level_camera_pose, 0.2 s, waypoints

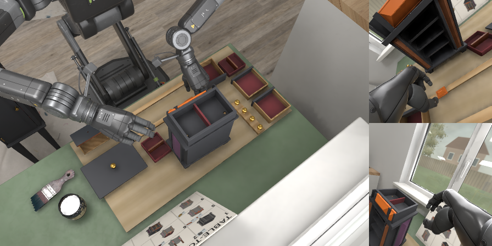R -97 799 360, 61 79 1, 71 -53 -47, 26, tips 15 26 124, 24 67 125, 6 67 125, -10 40 66, -22 39 60. L 39 1038 611, 0 100 0, -60 0 80, 20, tips 15 -22 124, 16 -71 125, 6 -43 74, -10 -40 66, -22 -39 60. Base. Camera 1887, 1 90 43, 100 -1 0
R476700340561579501571447453026t500500500i500500500m500500500r500500500l500500500 L510759403500600500440500580020t500500500i500500500m500500500r500500500l500500500 B500500500

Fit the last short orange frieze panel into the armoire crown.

R476700340561580501571447453026r500500499l501500500 L510764403500600500440500580020m499500500
